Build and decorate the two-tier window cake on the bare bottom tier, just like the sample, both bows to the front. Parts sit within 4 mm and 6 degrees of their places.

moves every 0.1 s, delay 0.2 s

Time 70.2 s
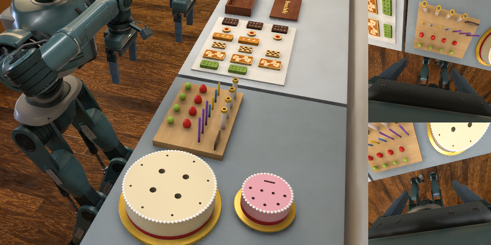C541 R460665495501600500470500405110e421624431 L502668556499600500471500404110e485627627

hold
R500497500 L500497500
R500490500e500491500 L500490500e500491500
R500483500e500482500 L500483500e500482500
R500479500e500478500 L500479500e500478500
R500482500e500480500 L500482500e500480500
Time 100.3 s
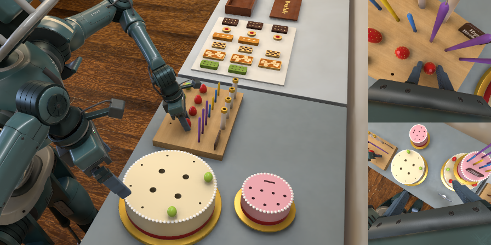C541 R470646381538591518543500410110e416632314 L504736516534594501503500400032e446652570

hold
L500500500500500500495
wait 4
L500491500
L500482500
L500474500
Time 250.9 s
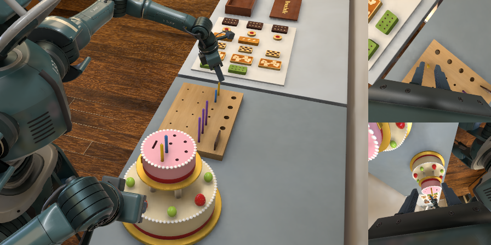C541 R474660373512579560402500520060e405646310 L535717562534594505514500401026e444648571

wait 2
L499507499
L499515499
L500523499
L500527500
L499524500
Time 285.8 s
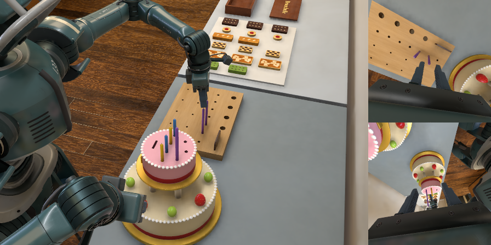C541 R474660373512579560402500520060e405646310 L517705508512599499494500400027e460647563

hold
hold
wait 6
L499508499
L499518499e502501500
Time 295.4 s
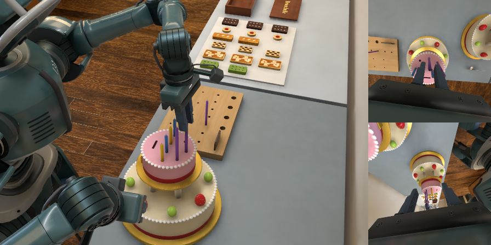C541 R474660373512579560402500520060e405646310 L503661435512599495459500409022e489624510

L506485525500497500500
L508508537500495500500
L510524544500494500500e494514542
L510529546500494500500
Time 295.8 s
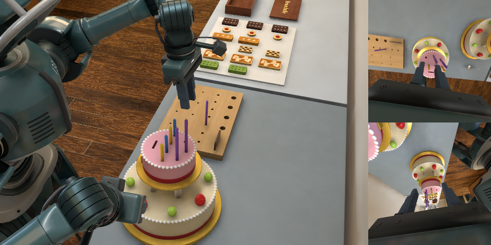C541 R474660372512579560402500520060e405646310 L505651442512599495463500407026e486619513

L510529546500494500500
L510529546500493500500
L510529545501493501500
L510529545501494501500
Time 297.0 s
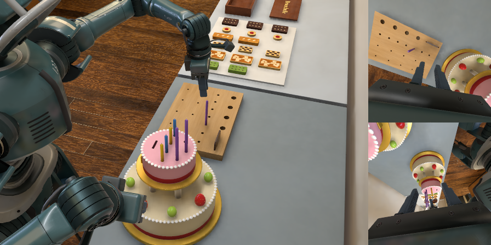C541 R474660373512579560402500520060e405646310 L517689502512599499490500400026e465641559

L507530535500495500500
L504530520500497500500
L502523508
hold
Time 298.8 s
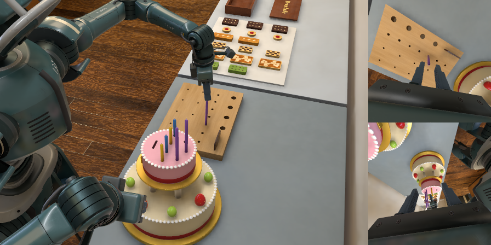C541 R474660373512579560402500520060e405646310 L520706519512599500499500400026e456648566

L499529500
L500533500e504503498
L500529500e503502498
L500519500500500499500
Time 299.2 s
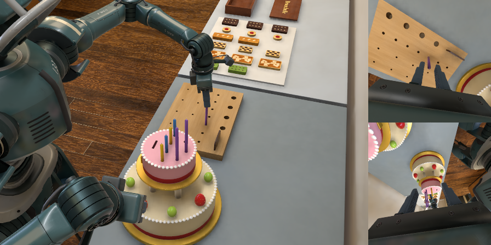C541 R474660373512579560402500520060e405646310 L520715519512599500499500400026e456649565

L499511500
hold
hold
L501499500500500500480
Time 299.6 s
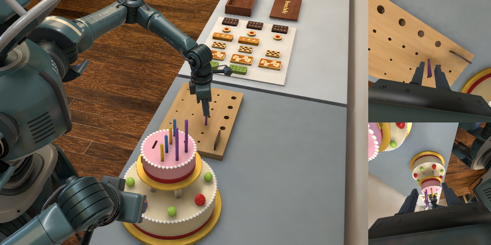C541 R474660373512579560402500520060e405646310 L520722519512599500499500400026e457650565

hold
L500500500
hold
hold
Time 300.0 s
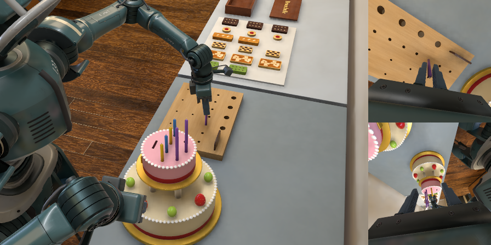C541 R474660373512579560402500520060e405646310 L520722519512599500499500400011e457650565

hold
L500500500500500500497
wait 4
L500492500
L500483499
L499473498
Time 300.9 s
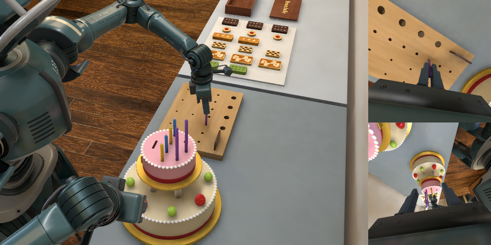C541 R474660373512579560402500520060e405646310 L520722519512599500499500400007e457650565

L498467495500501500500
L496462485500503500500
L494460474500505500500
L492464465500507500500
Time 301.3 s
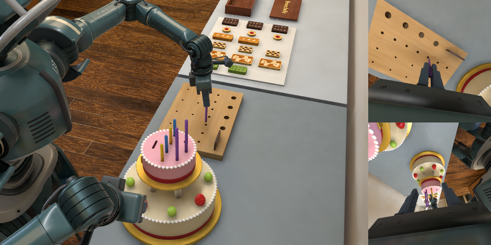C541 R474660373512579560402500520060e405646310 L520712518513599500499500400007e456648565

L491468459500508500500
L490470457500508500500
L489470456500508500500e522487481
L489471456500508500500e522484479
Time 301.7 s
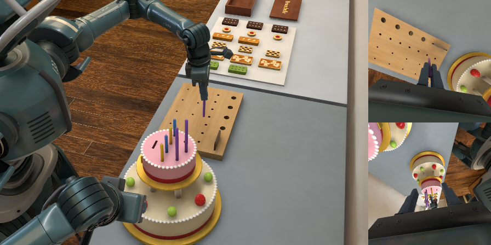C541 R474660373512579560402500520060e405646310 L517696504513599499489500401007e462645562

L489471456500509500500e523484475
L490471457500509500500e522484473
L490471457500508500500
L490470456499508500500
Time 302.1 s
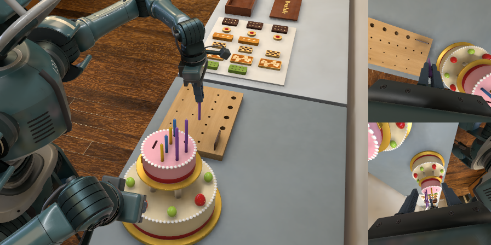C541 R474660373512579560402500520060e405646310 L512683485513599497477500403007e471638552

L489470457499508500500
L489471457500508500500
L489471457500509500500
L489471457500509500500e511479462
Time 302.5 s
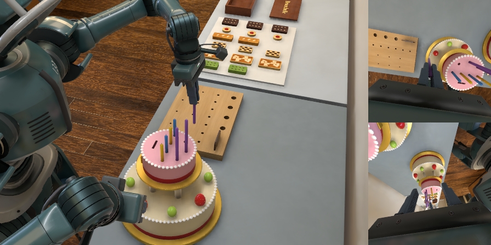C541 R474660373512579560402500520060e405646310 L508670467513599495465500406007e480631539

L490474459499508500500e508480463
L493492470499506500500e505491475
L496510483
L499511493500501500500
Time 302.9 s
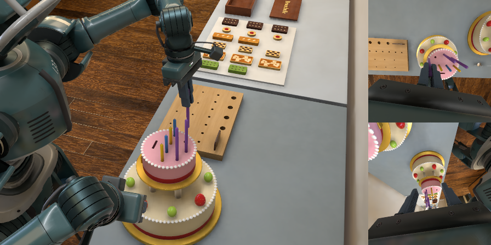C541 R474659373512579560402500520060e405646310 L504658448512599494453500411007e485623523

L500504498
hold
hold
hold
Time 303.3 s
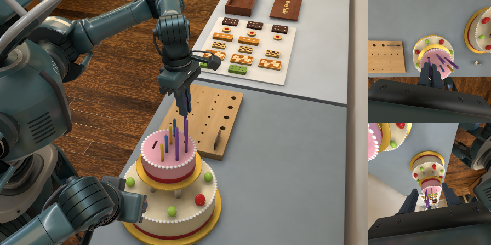C541 R474660373512579560402500520060e405646310 L503661443512599494451500413007e486623519

hold
L500500501
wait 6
L500502500
L500504500
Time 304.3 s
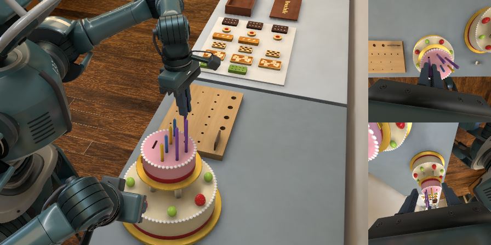C541 R474660373512579560402500520060e405646310 L503661444512599493451500413007e486623519

L501505500500500501500
L501506500
L500506500
L500505500
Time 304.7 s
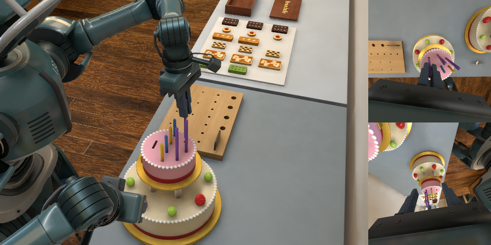C541 R474660373512579560402500520060e405646310 L503662444511599493451500413007e487624519

L500505500
L500506500
L500506500
L500505500
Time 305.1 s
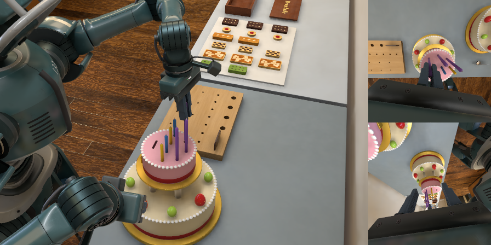C541 R474660373512579560402500520060e405646310 L503665444511599493451500413007e487625520

L500504500
L500505501
L500505501
L500505500
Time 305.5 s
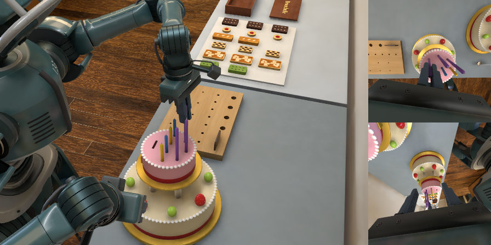C541 R474660373512579560402500520060e405646310 L503667444511599493451500413007e487626520

L500505500
L500505500
L500505500
hold
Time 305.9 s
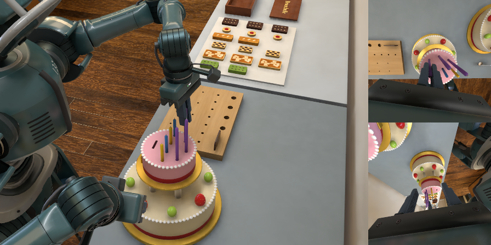C541 R474660373512579560402500520060e405646310 L503669444511599493451500413007e487628520

hold
hold
hold
L500500500501500500509
hold
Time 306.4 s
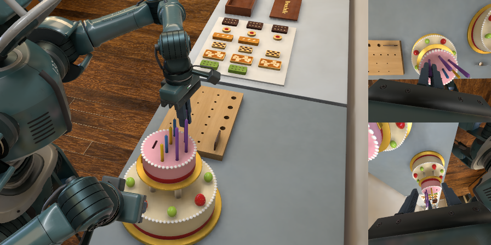C541 R474660373512579560402500520060e405646310 L503670444511599493451500413007e488628520

hold
hold
L500499500499500500511
L500490500
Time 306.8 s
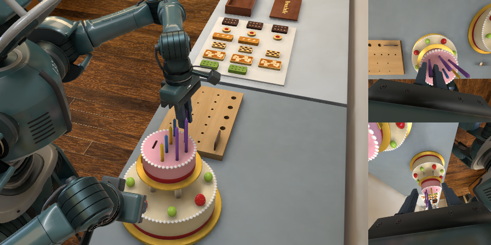C541 R474660373512579560402500520060e405646310 L503670444511599494451501413016e488628520

L500478500
L500466499
L500459500501499500495
L501463504501496501500
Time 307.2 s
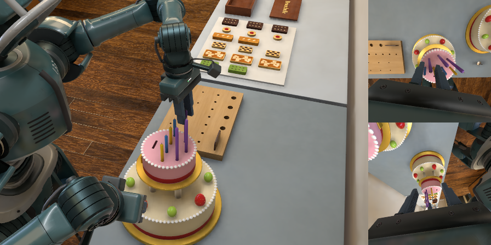C541 R474660373512579560402500520060e405646310 L503664444511599493451500413027e487626520

L504472509500491501500
L509492516499485501500
L511512521499480502500e496503518
L512523523499478502500
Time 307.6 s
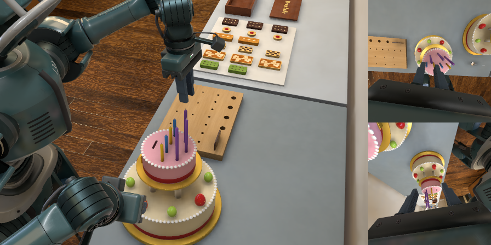C541 R474660373512579560402500520060e405646310 L504650446511599494459499409022e485620518

L512523523500478501500
L512523523500478502500
L512522522499478502500
L512523522499478502500
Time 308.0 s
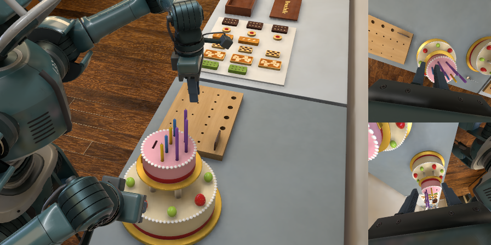C541 R474660373512579560402500520060e405646310 L509659456510599497491498400022e484622526

L511523523499478501500
L511523523500478501500
L511522522500478502500
L512522522499478502500
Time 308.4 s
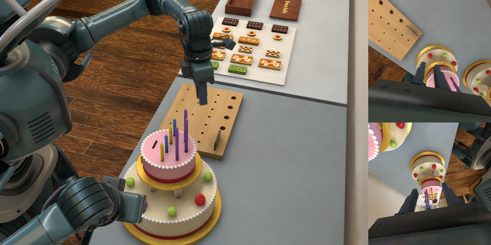C541 R474660373512579560402500520060e405646310 L514669466508600499524497403022e482628533

L512522522499478501500
L511522522499478501500
L511522522499478502500e494507512
L512523523499478502500
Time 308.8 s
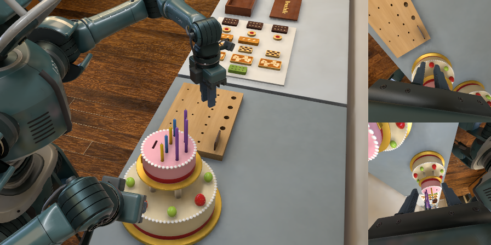C541 R474660373512579560402500520060e405646310 L519678475506600500555497416022e480633539

L512523522500478502500
L511525522500478502500
L511527522499478501500
L511535521499479501500
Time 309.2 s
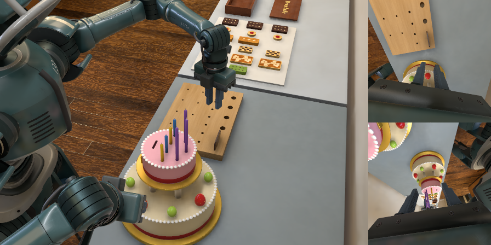C541 R474660373512579560402500520060e405646310 L524689485502600500579499439022e478636544

L509545519500481501500
L507552514500486501500
L505552509500491500500
L502545504500496500500e502513498
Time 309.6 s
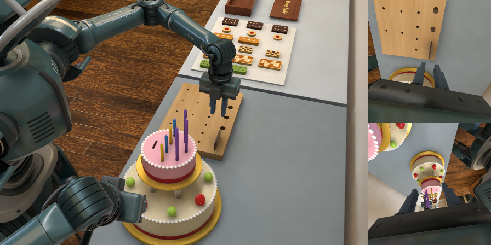C541 R474660373512579560402500520060e405646310 L528705494500600500594500465022e476643547

L501535501
L500520500
L500507500
hold
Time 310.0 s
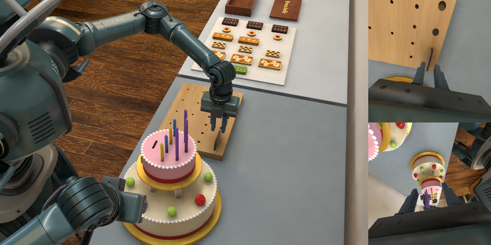C541 R474660373512579560402500520060e405646310 L529723495500600500596501471022e477650546

hold
hold
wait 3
L500506500
L500513500
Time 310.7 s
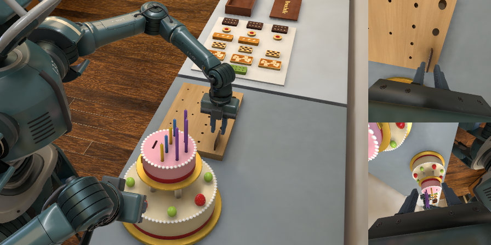C541 R474660373512579560402500520060e405646310 L529724495500600500596500470022e477650546

L500519500
L500520500499499500500
L500518500
L500513500
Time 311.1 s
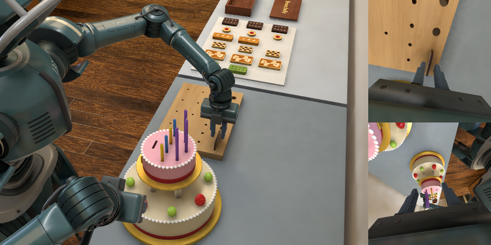C541 R474660373512579560402500520060e405646310 L529730496500600500596500471022e478652545

L500507500
hold
hold
L500500500500500500478
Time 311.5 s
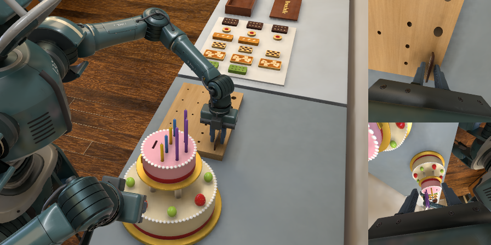C541 R474660373512579560402500520060e405646310 L529734496500600500596500471022e478655545

hold
hold
hold
hold
hold
